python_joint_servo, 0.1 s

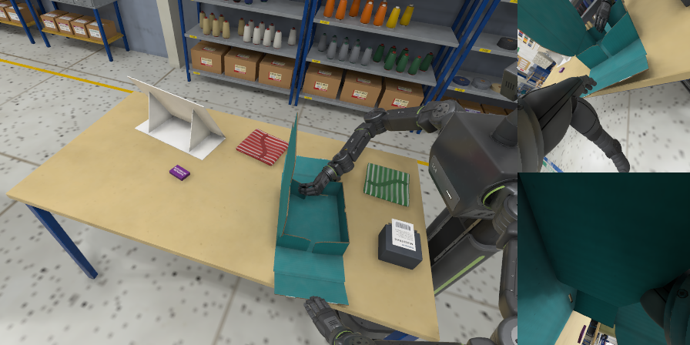R joints 32 49 -65 112 1 -27 -16, 530 -116 45, 85 -10 -52, 11 99 0, 0, tips 8 32 103, 16 44 106, 3 43 105, -10 42 101, -25 41 93. L joints 74 68 -96 72 136 -58 -87, 502 388 60, 2 -7 -100, -34 94 -7, 81, tips 12 31 90, 17 -109 90, 3 -110 91, -11 -109 89, -25 -102 74. Torso joints 722. Base. Camera 732 633 906, -2 -70 -72, -100 -4 7
right.servo_j([0.562, 0.851, -1.129, 1.947, 0.024, -0.478, -0.282])
right.gripper.move(0.000)
right.move_thumb(0.008, 0.032, 0.103)
right.move_index(0.016, 0.044, 0.106)
right.move_middle(0.003, 0.043, 0.105)
right.move_ring(-0.010, 0.042, 0.101)
right.move_little(-0.025, 0.041, 0.093)
left.servo_j([1.283, 1.189, -1.673, 1.254, 2.369, -1.015, -1.523])
left.gripper.move(0.081)
left.move_thumb(0.012, 0.031, 0.090)
left.move_index(0.017, -0.109, 0.090)
left.move_middle(0.003, -0.110, 0.091)
left.move_ring(-0.011, -0.109, 0.089)
left.move_little(-0.025, -0.102, 0.074)
torso.move(0.722)
base.move(0.000, 0.000, 0.000)

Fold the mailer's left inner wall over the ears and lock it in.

right.servo_j([0.556, 0.845, -1.130, 1.929, 0.017, -0.462, -0.282])
right.move_thumb(0.015, 0.055, 0.094)
right.move_index(0.016, 0.028, 0.099)
right.move_middle(0.003, 0.041, 0.104)
right.move_little(-0.023, 0.039, 0.091)
left.servo_j([1.266, 1.183, -1.675, 1.246, 2.374, -1.001, -1.534])
left.move_thumb(0.012, 0.031, 0.089)
left.move_index(0.017, -0.110, 0.089)
left.move_ring(-0.011, -0.111, 0.088)
left.move_little(-0.026, -0.105, 0.070)
